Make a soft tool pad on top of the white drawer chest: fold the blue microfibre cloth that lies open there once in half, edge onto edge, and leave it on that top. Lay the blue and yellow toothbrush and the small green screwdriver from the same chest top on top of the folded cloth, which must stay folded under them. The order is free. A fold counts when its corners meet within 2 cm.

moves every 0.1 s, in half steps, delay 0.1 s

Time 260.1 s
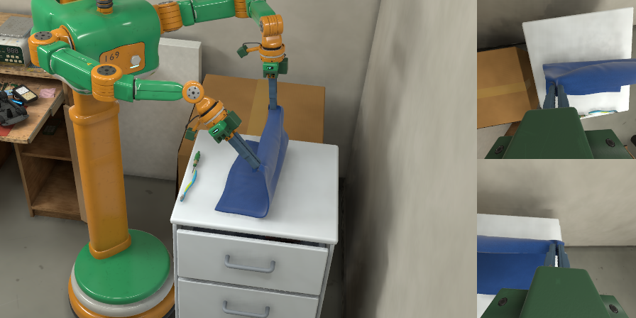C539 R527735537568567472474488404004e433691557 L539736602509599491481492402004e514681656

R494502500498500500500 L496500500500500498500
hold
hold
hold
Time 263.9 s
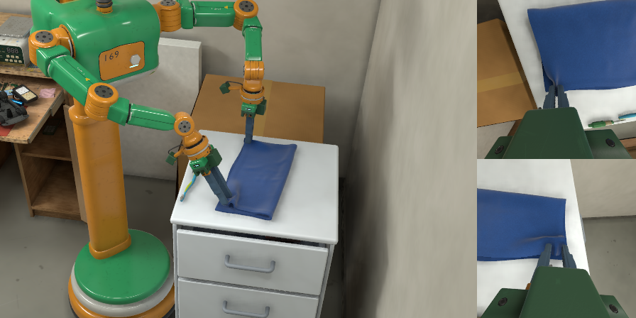C539 R508768543548585481470496405020e429703555 L523769609499600500474500403004e514689655

L498498500
hold
hold
hold
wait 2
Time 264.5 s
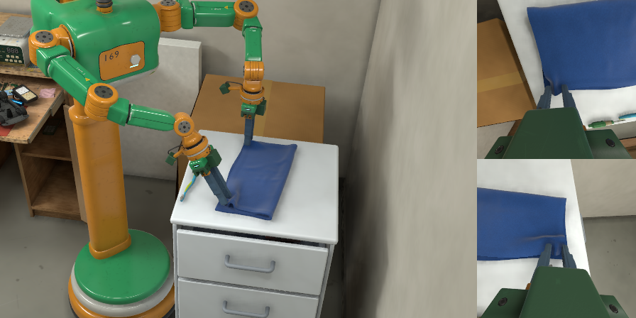C539 R508768543549585481470495405020e429703555 L523768609499600500474500403020e515689655

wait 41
R496496502500500500510 L496498500500500498510
R494488500 L496488500
R494476500 L498476500
R494452500 L500452500
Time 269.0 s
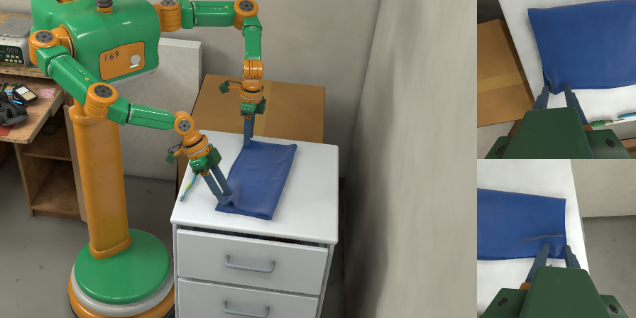C539 R507766543549585481470495405030e428702553 L523766608500600500474500403030e514688656

R494436500 L498436500
R494454500 L498452500
R496482500
hold
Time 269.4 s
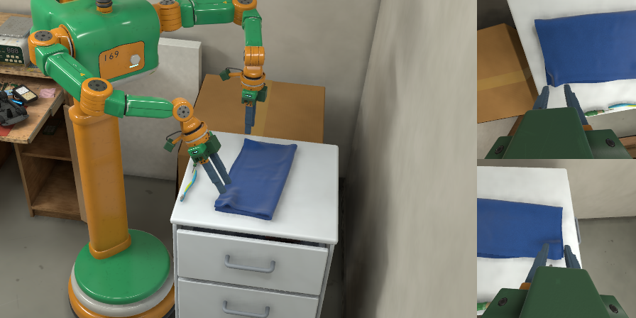C539 R507757543549585481470495405030e427697551 L523757608500600500474499403030e514686658

hold
hold
L496498502
R474488495500500502500 L488496499500510500500
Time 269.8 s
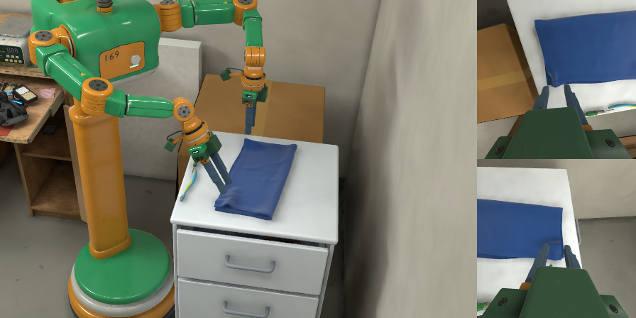C539 R507757543548585481470495405030e427697551 L523757608499600500474500403030e514686658

R435472484504500508500 L475494489500524500500
R404460473507500514500 L463494484502534500504
R392458468507500516500e429476450 L459494482502538500500
R390464470507500518506e430478460 L459494482500538500500e503492480
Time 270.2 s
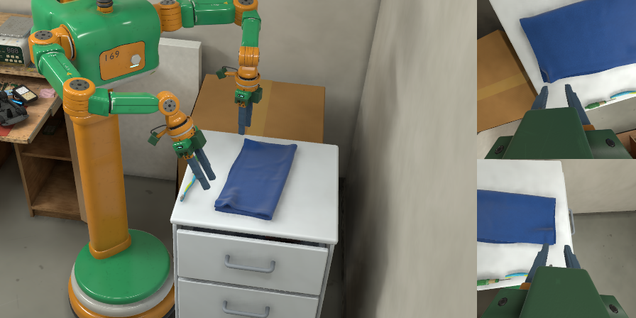C539 R491750538543589484471497404030e414692541 L517756605500600501454501411034e515686655

R390470472507500518500 L461492484498538500500e503492480
R390476474507502520516 L461494486498540502500e503494480
R390482472507502522500 L461498488500538502500e503498482
R388486468507500522514 L461500488500538500500e503496478
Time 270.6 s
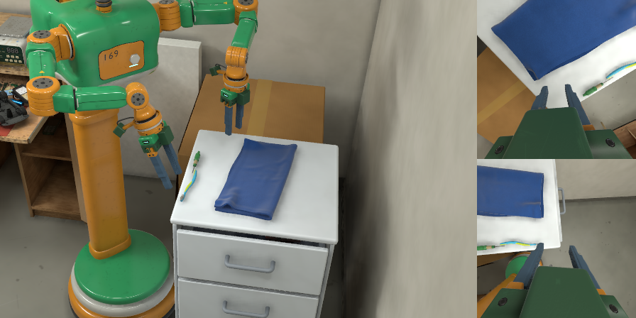C539 R469744532531594488470498405052e398687535 L509755602499600501431500428034e515685652

R386488466509500520500 L463500486500538500500
R382488466509502520514 L461500482500540500500
R380490469507502520500 L461504482500538502500
R407492477505500518500 L461506484500538502500
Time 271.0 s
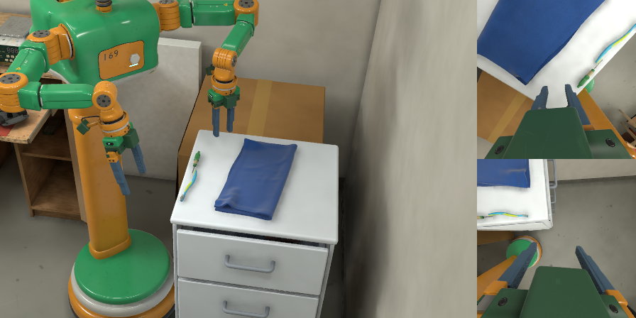C539 R445742525520598493470499405080e382685534 L501756598500600501413501450034e516684646

R453496489 L461508488500538502500
L463510488500538500500
L465510486498538500500
R498500502 L465512486498538502500
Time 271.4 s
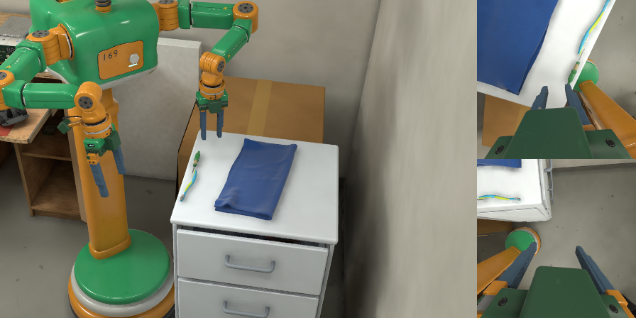C539 R439741524516599495471499404080e379684535 L494758595500600501403501476034e515685639

L463512486500538502500e494500462
L463512486500538500500
R498500502 L461510484500538500500
L469508488500530502500
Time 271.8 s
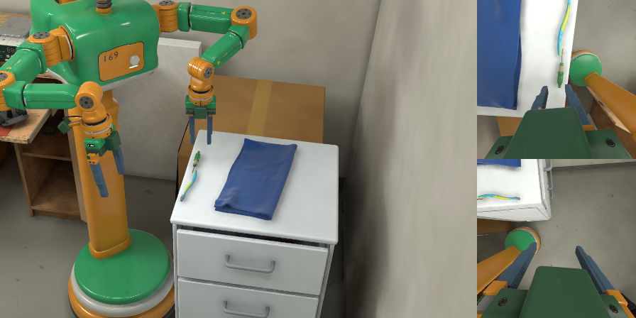C539 R439741524515599494470499404080e379685535 L486760591501600502400501504034e514685631

hold
L496502500498504502500
hold
hold
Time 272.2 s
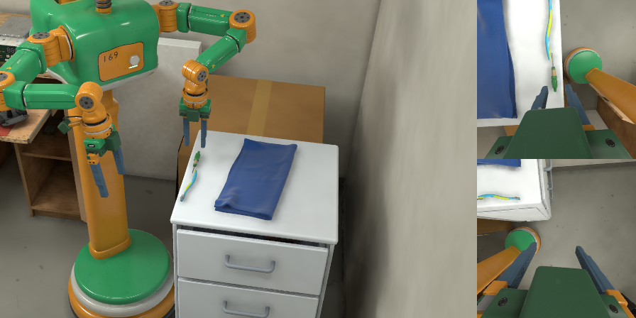C539 R439741524515599494470499404080e379685535 L484761590500600501401500511034e514686629

hold
L500500502
R502500502 L500500504
hold
hold
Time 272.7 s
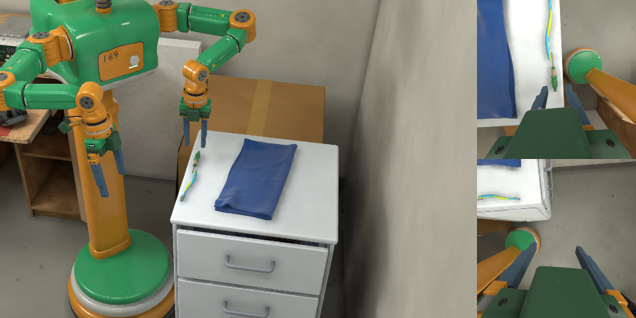C539 R439741524515599494470499404080e379685535 L484761591500600501401500511034e514686630

hold
R498500502 L504528500500502498500
L508554500498506498500
L508558502
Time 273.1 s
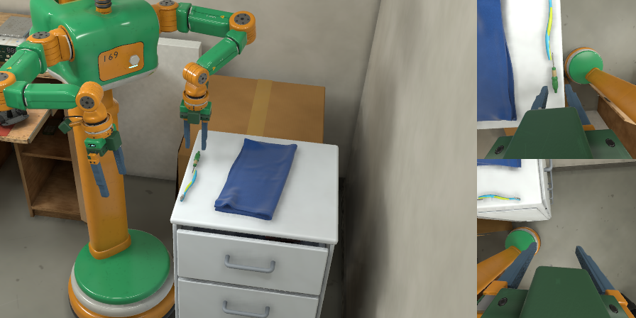C539 R439741524515599494470499404080e379685535 L485767590500600501401500512034e514689629

L504544502
L500524502
hold
hold
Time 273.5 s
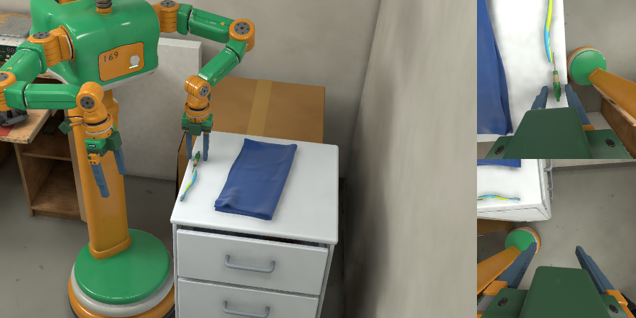C539 R439741524515599494470499404080e379685535 L486773591500600501401500513034e513692629

L498500502500500500487
hold
hold
hold
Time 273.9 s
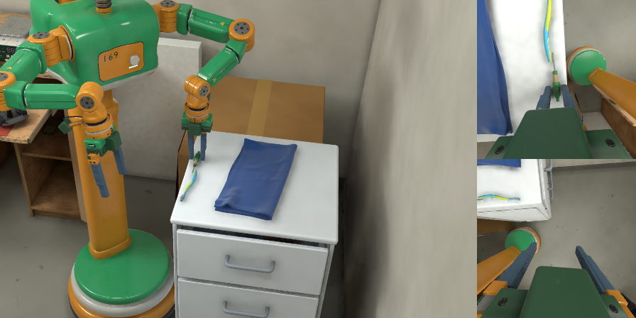C539 R439741524515599494470499404080e379685535 L485773591500600501401500513021e513692628

L500500502500500500479
hold
hold
hold
L498496502
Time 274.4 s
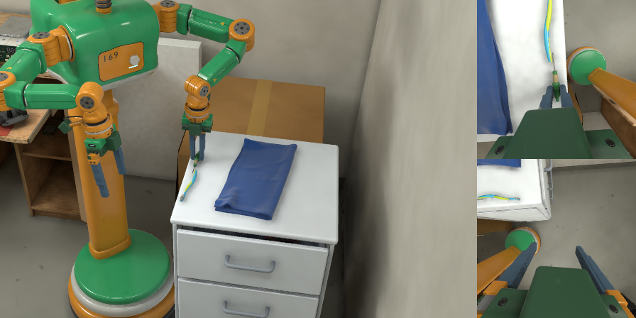C539 R439741524515599494470499404080e379685535 L486773591500600501401500513014e513692629

L498482502
L502464502
L512452501
L520452503
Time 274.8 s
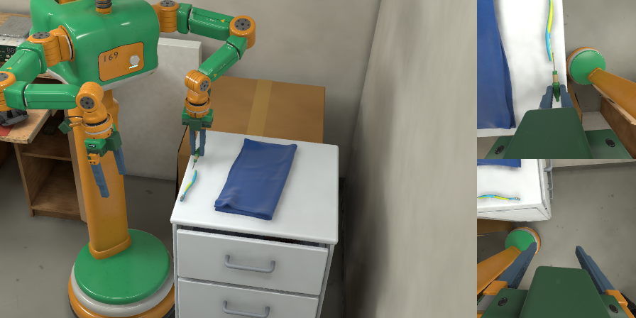C539 R439742524515599494470499404080e379685535 L486766590500600500401500513014e514689631

L516470503
L506488504
hold
hold
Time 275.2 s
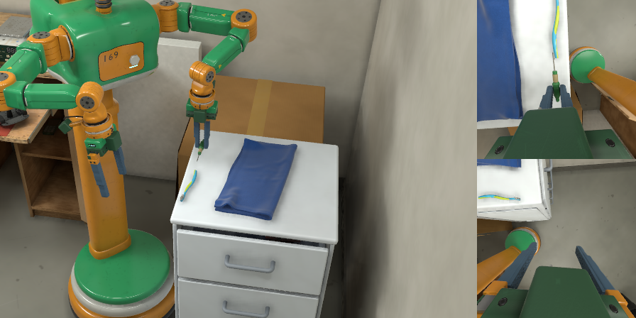C539 R439741524515599494470499404080e379685535 L489762591500600501401500513014e514687632

L540500502e503492518
L582500502
L604500504
L608500506
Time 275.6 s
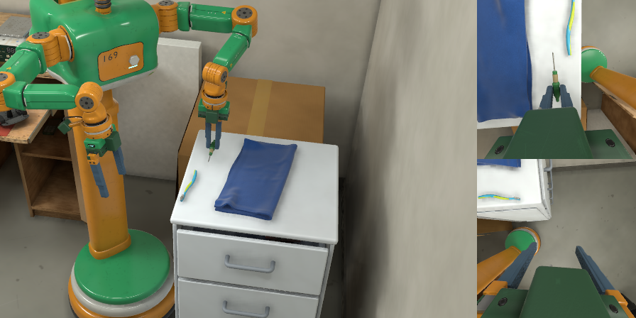C539 R439741524515599494470499404080e379685535 L502762591499600501401499513014e515686638

L606498506
L602498504
L600500505
L596506505
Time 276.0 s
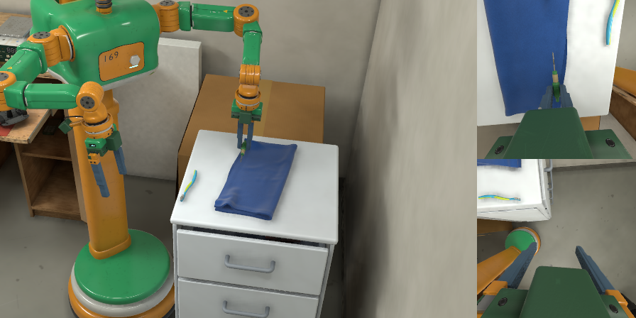C539 R440741524515599494470499404080e379685535 L524762591499600501401498513014e516687640

L570524504
L544538502
L520538503
L506528504498500498514
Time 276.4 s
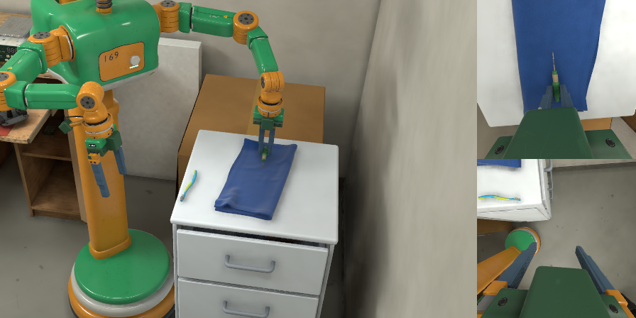C539 R440741524515599494470499404080e379685535 L535769592500600501401499513014e515691637

L498514504498500498513
hold
R498500502 L498500500
hold
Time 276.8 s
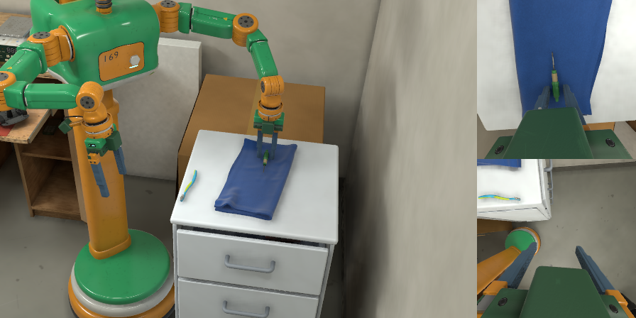C539 R440741524515599494470499404080e379685535 L535770592500600500401500513027e515692637

hold
hold
L492462498e502480502
L482430493500504500504e504464504
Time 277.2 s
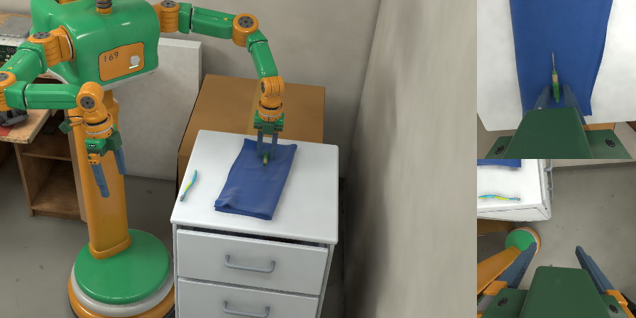C539 R440742524515599494470499404080e379685535 L535768592500600500401500513027e515690637

L449438477500512500500e500468492
L418464458502518502500
L401482447502522502500
L397490442500524502500
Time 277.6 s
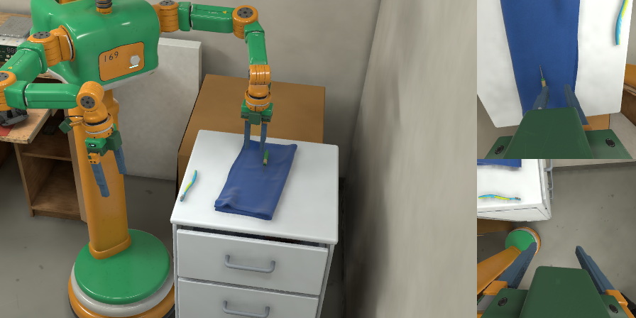C539 R440741524515599494470499404080e379685535 L520758584501600501403501524031e515685634

L399498445500522502500
L399502445500522502503e478500433
L399506447500522502500e472500431
L399510447498524504496e464502426
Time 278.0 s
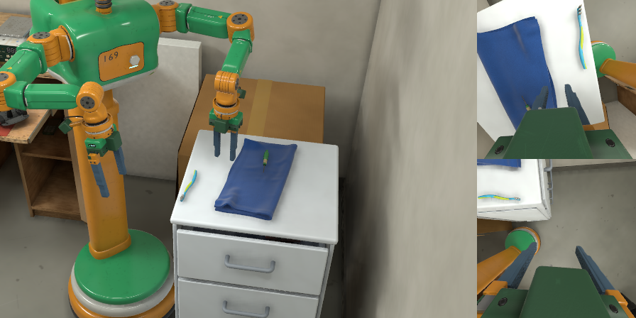C539 R440741524515599494470499404080e379685535 L500759572502600501408501540034e510685620

L399514445498524504500e458512428
L405516447498520502500e452518431
L436510465498514502500
L473504487
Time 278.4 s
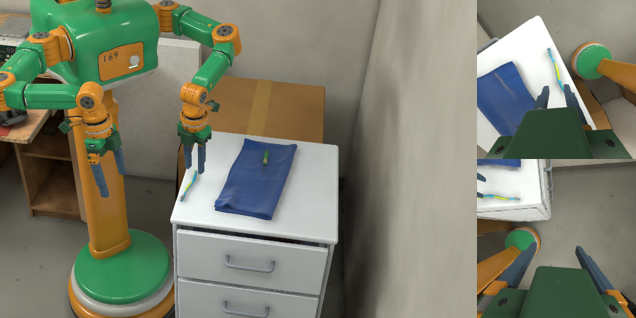C539 R439742524515599494470499404080e379685535 L482762562501600502415500552030e501687607

hold
hold
L498500504
hold
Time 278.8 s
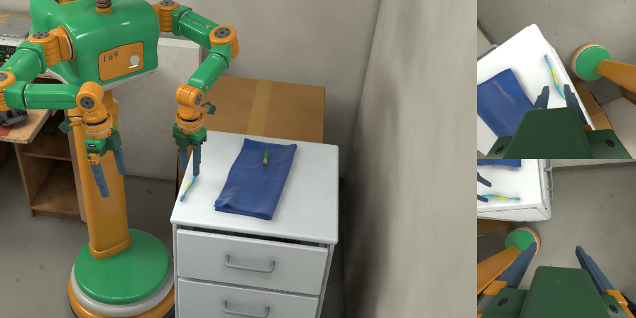C539 R439741524515599494471499404080e379685535 L482762562500600501415500553030e501687607

L498500502
hold
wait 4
L502500504
hold
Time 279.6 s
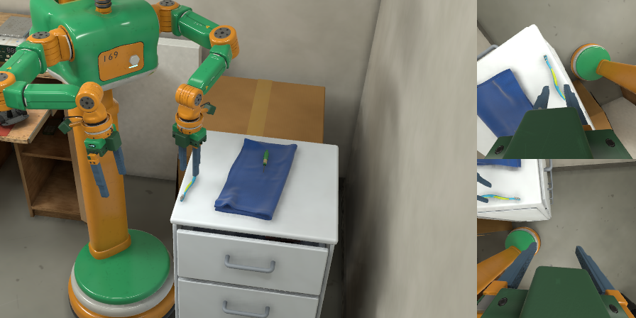C539 R439742524515599494470499404080e379685535 L482762562500600501415500553030e502687608

hold
hold
L500514504500488500500
L502530504500478500500
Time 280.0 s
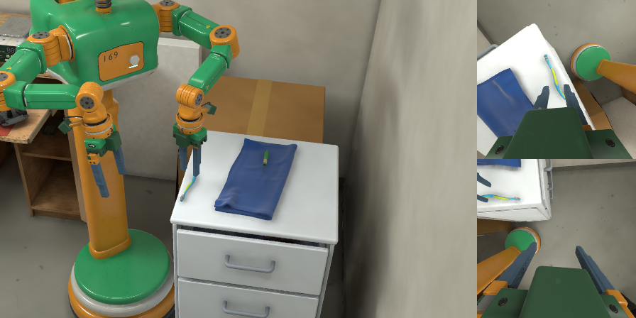C539 R439742524515599494470499404080e379685535 L482763562500600501413500550030e502688608

L502536504500482500500
L500534504500490500500
L500532504
L500528502
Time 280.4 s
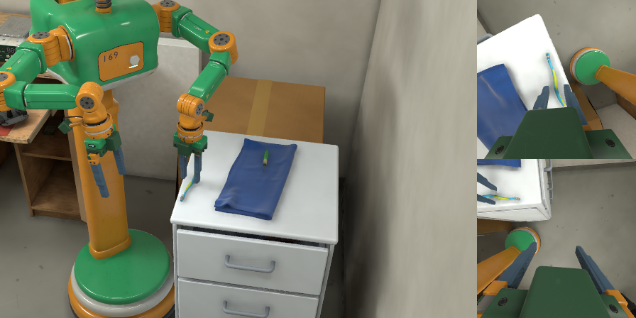C539 R439742524515599494470499404080e379685535 L482770562500600501409499542030e501692607

L498518502
hold
hold
L500498504500500500485
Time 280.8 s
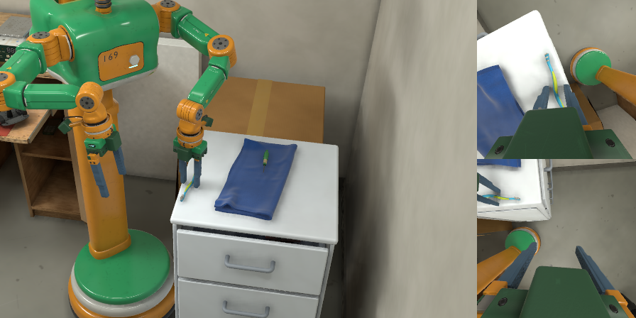C539 R439742524515599494470499404080e379685535 L482773562500600501409499542030e500694607

hold
hold
L500500502
L500500502498500500486
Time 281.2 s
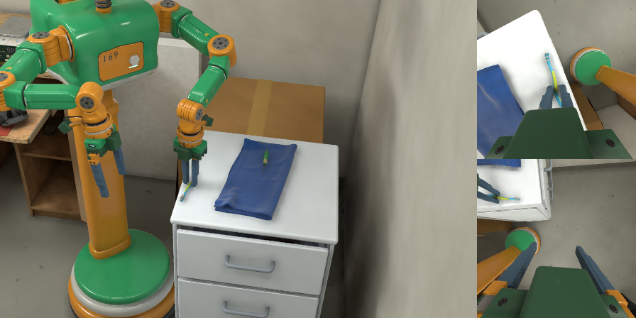C539 R439742524515599494470499404080e379685535 L482772562500600501409499542015e500694607

hold
hold
hold
L500496502
L500482502
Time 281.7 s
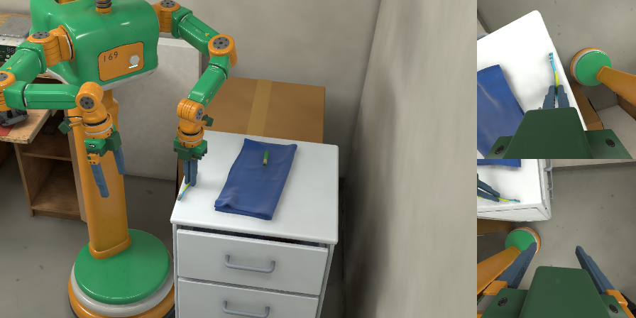C539 R439742524515599494470499404080e379685535 L482772562500600501409500542005e501694607

L502466504
L512452503
L522450503
L518468503
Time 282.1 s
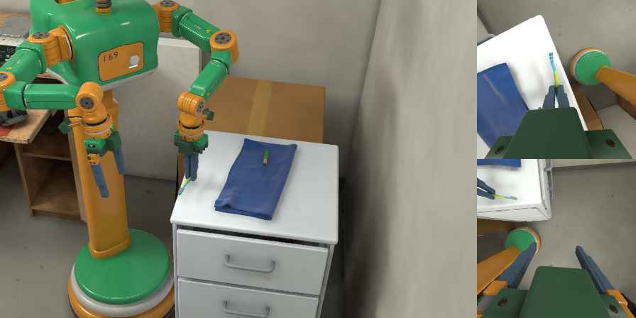C539 R439742524515599495470499404080e379685535 L484765562500600500409500542005e503689609

L508488504
hold
hold
hold
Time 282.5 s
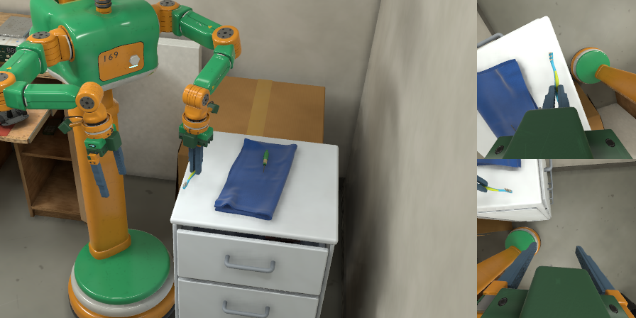C539 R439742524515599494470499404080e379685535 L486762562500600501409499542005e503688609

hold
L538498502
L578498502e513496513
L598498505500498498500
L598496503
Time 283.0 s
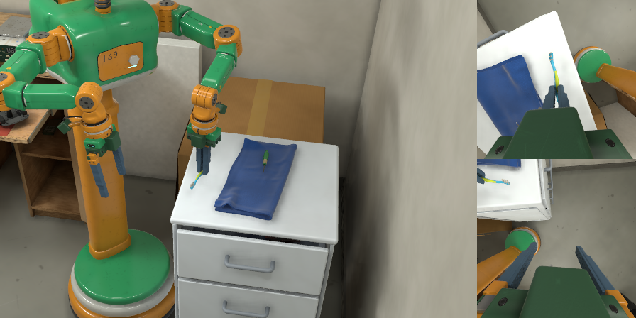C539 R439742524515599494470499404080e379685535 L496762562499600501409499542005e505688612

L592498503
L582506502
L556526501
L528542500
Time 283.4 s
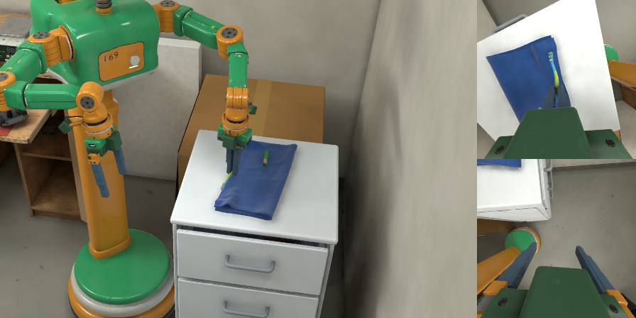C539 R439741524515599494470499404080e379685535 L514763562499600501409499541005e504691611

L510540501
L500528502500502498515
L496514502500500498513
hold
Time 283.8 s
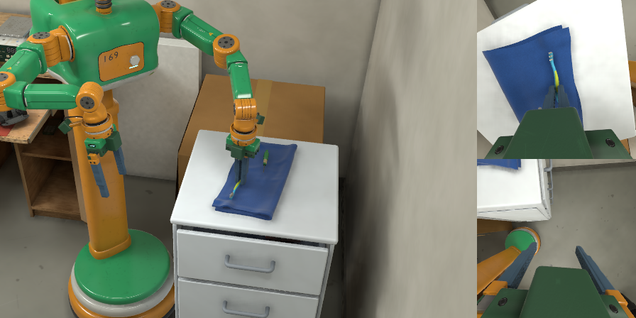C539 R439742524515599494470499404080e379685535 L516770562500600501409500542019e503695610

hold
L500498504
hold
hold
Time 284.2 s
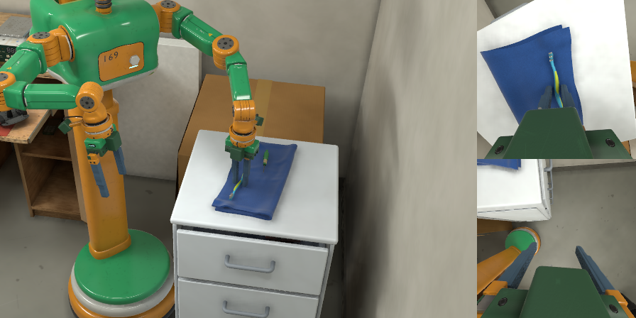C539 R439742524515599494470499404080e379685535 L516770562501600501409500541018e503695610

hold
hold
hold
L496498504
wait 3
L498468504
